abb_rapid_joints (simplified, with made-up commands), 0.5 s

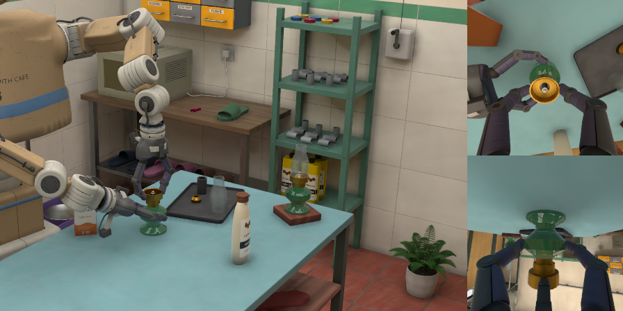R joints 74 -5 -116 43 -1 31 -14, 483 139 787, 5 88 -47, -100 6 0, 61, tips 0 -40 146, 0 38 146. L joints 110 1 -128 66 -61 30 64, 484 145 841, 0 0 -100, 6 100 0, 40, tips 0 28 145, 0 -29 146. Torso joints 425. Base. Camera 1715 -988 1542, -61 71 -34, 75 66 3
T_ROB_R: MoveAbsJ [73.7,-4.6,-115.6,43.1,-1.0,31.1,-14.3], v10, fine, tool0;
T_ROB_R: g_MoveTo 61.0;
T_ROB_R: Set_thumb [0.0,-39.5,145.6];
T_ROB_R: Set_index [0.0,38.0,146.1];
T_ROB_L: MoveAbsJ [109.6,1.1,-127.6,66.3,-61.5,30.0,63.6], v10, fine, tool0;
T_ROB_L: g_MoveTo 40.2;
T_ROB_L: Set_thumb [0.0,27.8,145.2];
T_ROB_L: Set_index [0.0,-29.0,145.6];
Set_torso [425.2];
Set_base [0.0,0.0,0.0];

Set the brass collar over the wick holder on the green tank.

T_ROB_R: MoveAbsJ [73.8,-4.5,-115.6,43.3,-1.0,31.0,-14.3], v10, fine, tool0;
T_ROB_R: g_MoveTo 46.0;
T_ROB_R: Set_thumb [0.0,-3.4,134.6];
T_ROB_R: Set_index [0.0,-11.0,126.2];
T_ROB_L: MoveAbsJ [110.3,0.5,-130.1,66.7,-58.7,31.4,1.0], v20, fine, tool0;
T_ROB_L: g_MoveTo 25.6;
T_ROB_L: Set_thumb [0.0,-4.8,131.4];
T_ROB_L: Set_index [0.0,17.9,120.8];
